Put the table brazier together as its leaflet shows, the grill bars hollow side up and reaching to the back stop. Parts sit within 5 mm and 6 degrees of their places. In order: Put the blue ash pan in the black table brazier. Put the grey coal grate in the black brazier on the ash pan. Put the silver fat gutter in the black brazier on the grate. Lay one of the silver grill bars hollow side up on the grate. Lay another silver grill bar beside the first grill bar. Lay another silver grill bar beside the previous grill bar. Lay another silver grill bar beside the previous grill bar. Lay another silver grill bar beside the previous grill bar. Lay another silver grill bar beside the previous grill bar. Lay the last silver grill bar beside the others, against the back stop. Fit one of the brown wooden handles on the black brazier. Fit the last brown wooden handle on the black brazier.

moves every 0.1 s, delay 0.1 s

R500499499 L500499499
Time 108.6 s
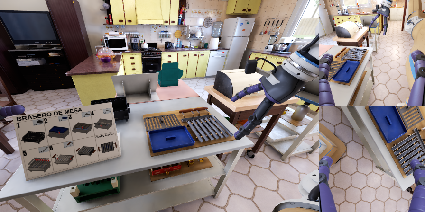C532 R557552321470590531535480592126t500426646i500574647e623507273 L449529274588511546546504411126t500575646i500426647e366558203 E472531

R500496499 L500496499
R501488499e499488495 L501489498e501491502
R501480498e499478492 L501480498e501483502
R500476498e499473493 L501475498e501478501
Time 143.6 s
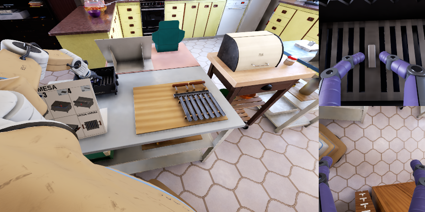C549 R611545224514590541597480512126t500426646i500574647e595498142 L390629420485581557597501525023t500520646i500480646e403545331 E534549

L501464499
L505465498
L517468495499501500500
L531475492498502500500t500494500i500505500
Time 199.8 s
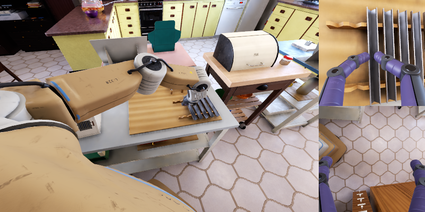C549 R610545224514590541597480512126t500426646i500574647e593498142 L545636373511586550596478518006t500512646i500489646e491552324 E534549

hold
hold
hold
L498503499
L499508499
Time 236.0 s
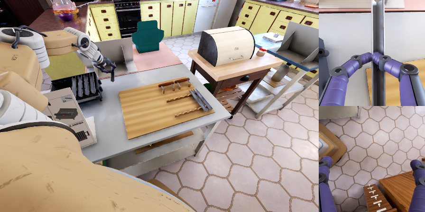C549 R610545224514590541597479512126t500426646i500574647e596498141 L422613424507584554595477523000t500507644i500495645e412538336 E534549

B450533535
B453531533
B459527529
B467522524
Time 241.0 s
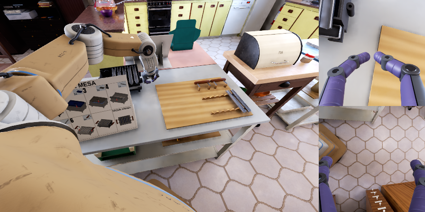C549 R611545224514590541597480512126t500426646i500574647e594498141 L490619403498586551590479539005t500511646i500489647e445538344 E534549

L537524469500498499500
L536524469
L533521470499498499500
L528517474
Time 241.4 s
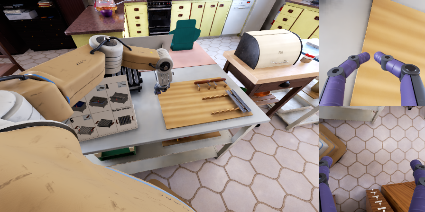C549 R611545224514590541597480512126t500426646i500574647e594498141 L506630390498586551589478541005t500511646i500489647e459546342 E534549

L520513480500499499500
L513509486
L506504492
hold
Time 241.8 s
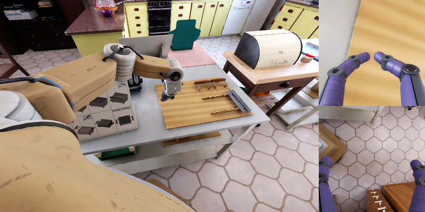C549 R611545224514590541597480512126t500426646i500574647e594498141 L514635383497586551588478542005t500511646i500489647e468550338 E534549

hold
hold
B503498498
B510490492
B520480485
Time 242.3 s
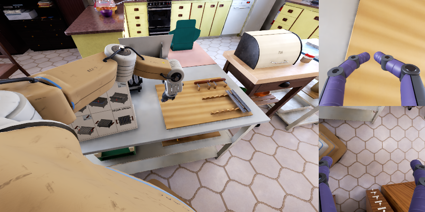C549 R611545224514590541597480512126t500426646i500574647e594498142 L514635383498586551588477542005t500511646i500489647e469551338 E534549

B530471478
B537465472
B538463471
B537463471
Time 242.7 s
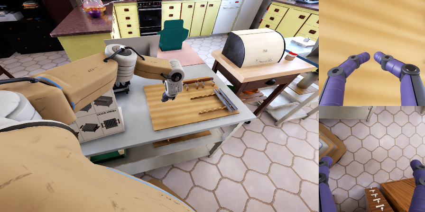C549 R611545224514590541597480512126t500426646i500574647e594498142 L515636383498586551588477542005t500511646i500489647e469551338 E534549

B532469476
B523478483
B513488491
B508494494
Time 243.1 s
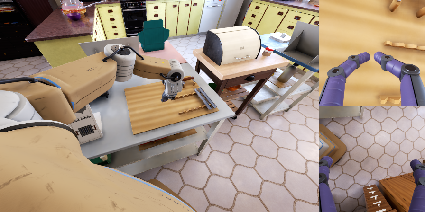C549 R610546224514590541597480512126t500426646i500574647e592498141 L513635382497586551588478542005t500511646i500489647e466550338 E534549

B512493492
B522487486
B531481481
B538477476
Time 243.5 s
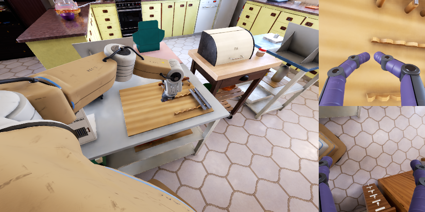C549 R611545224515590541597479511126t500426646i500574647e598498143 L515635383498586551588477542005t500511646i500489647e474551340 E534549

B540475475
B541475474
B537478477
B531481480
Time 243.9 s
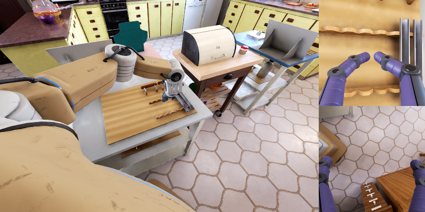C549 R611545224514590541597480512126t500426646i500574647e593498141 L514636382497586551588478542005t500511646i500489647e468551338 E534549

B521487487
B511493493
hold
hold
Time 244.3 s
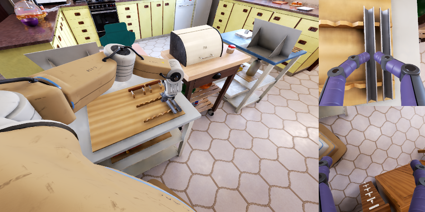C549 R610545224514590541597480512126t500426646i500574647e592498141 L513635382497586551588478542005t500511646i500489647e466550338 E534549

hold
hold
L498504501
L495509501
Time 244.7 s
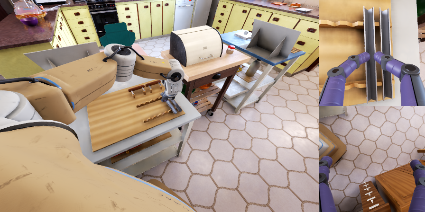C549 R611545224514590541597480512126t500426646i500574647e594498142 L514635383498586551588477542005t500511646i500489647e469551338 E534549

R497498499 L494514500
L494517500500499500500
L496516500
L498512500
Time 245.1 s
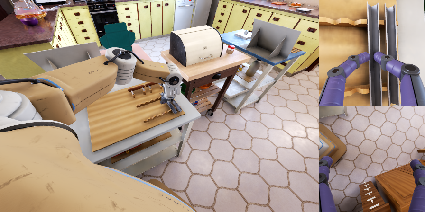C549 R610545224514590541597480512126t500426646i500574647e594498141 L512641383497586551588478543005t500511646i500489647e468554338 E534549

L499506499
Lt500502501
hold
Li500505500
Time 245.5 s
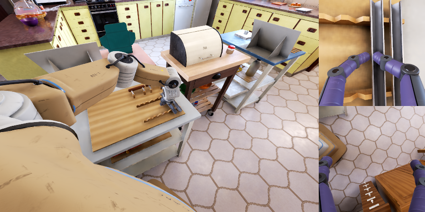C549 R610545224514590541597480512126t500426646i500574647e594498142 L512644383497586551587478543003t500509645i500489647e469556337 E534549

hold
Li500505500
Lt500496499i500508496
Lt500486493i500522486
Lt500477487i500534476
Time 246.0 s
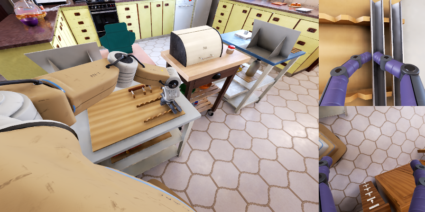C549 R611545224514590541597480512126t500426646i500574647e594498142 L512644383497586551587478543000t500509645i500493647e469556337 E534549

Lt500476485i500535474
Li500535475
Lt500476486
Lt500479488i500532478
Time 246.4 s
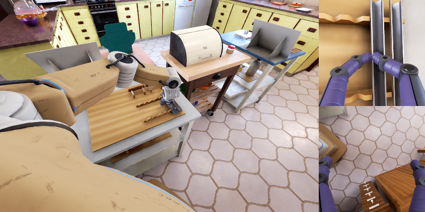C549 R610545224514590541597480512126t500426646i500574647e594498141 L512645383497586551587478543000t500507644i500494645e469556337 E534549

Lt500484492i500525485
L499498499t500490496i500517492
L499492499t500488494i500520489
L498483500t500488494i500519490
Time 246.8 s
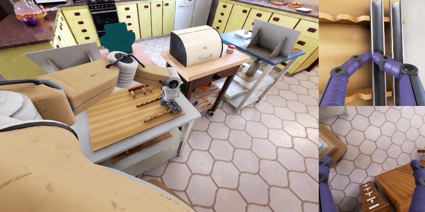C549 R610545224514590541597480512126t500426646i500574647e594498141 L512644383497586551587478543000t500508645i500494646e469556337 E534549

L493472502t500489495i500516492
L485465505501501500500t500488494i500518490
L472467511501502500500t500485492i500522487
L459474516500502500500t500483490i500526484
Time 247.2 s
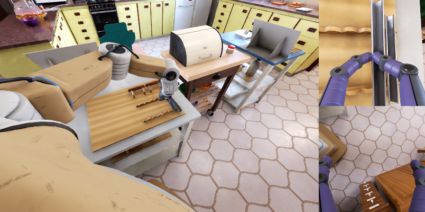C549 R610545224514590541597480512126t500426646i500574647e594498141 L508633384498586552588477542000t500508645i500494646e464550340 E534549

L450479519500502500500t500480489i500529482
L449482519500503500500t500478487i500532479
L448484520500503501500t500476485i500535475
L448485519501503501500
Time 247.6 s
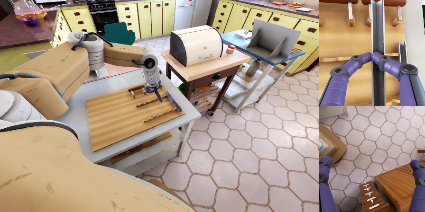C549 R610545224514590541597480512126t500426646i500574647e594498141 L489625392500586552589477538000t500507644i500495645e444543343 E534549

L447486520501503500500
L448486519501503500500
L448487519500503500500
L448487520501503500500
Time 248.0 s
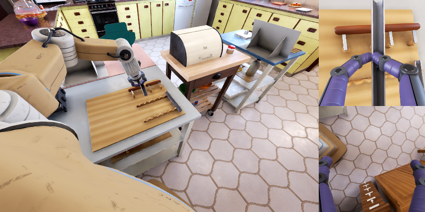C549 R610545224514590541597480512126t500426646i500574647e594498141 L468620401501585553591478534000t500507644i500495645e424540341 E534549

L448488520501503500500
L447489519501503500500
L448490519501503500500
L448491520502503501500
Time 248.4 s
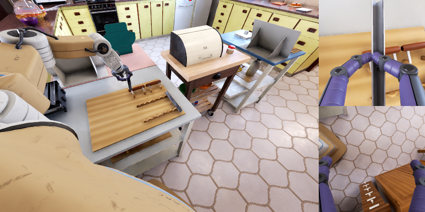C549 R611545224514590541597480512126t500426646i500574647e594498141 L443616410504585553593477529000t500507644i500495645e407539334 E534549

L448492520502503501500
L448492519501503500500
L452493517501503500500
L459494515
